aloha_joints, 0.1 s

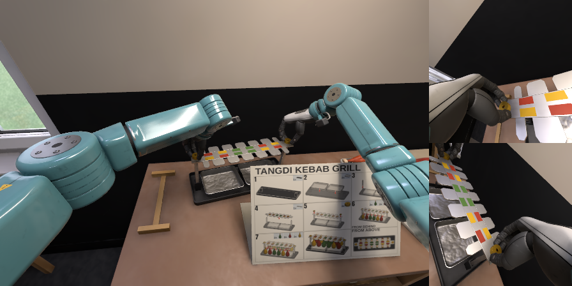R joints 73 32 -27 50 61 -78 -34, 663 -347 183, 0 0 -100, 84 55 0, 16, tips 15 31 124, 24 62 125, 7 62 125. L joints 94 -5 -87 57 50 -97 98, 608 10 182, -1 0 -100, -77 -63 1, 16, tips 16 -31 125, 24 -62 126, 6 -62 125. Torso joints 312. Base. Head -6 36. Camera 153 -9 562, 80 -8 -59, -10 -99 0
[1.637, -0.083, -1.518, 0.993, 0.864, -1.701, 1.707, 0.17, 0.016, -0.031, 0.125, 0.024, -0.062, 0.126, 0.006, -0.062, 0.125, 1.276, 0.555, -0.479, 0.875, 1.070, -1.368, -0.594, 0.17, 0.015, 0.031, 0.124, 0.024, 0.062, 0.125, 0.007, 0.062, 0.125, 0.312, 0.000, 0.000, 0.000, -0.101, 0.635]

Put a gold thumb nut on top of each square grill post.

[1.635, -0.051, -1.519, 1.050, 0.857, -1.692, 1.702, 0.01, 0.017, -0.041, 0.122, 0.023, -0.056, 0.124, 0.006, -0.058, 0.123, 1.262, 0.562, -0.480, 0.909, 1.053, -1.361, -0.542, 0.01, 0.016, 0.041, 0.122, 0.023, 0.058, 0.124, 0.006, 0.057, 0.123, 0.312, 0.000, 0.000, 0.000, -0.101, 0.635]
